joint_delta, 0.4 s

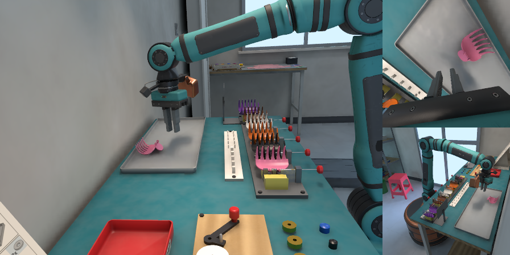R joints 29 5 100 0 78 113, 609 -305 89, -4 3 -100, 61 -79 -5, 20. Camera 826 580 365, -29 -91 -29, -95 32 -5

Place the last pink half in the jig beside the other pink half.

R497567432484418286500
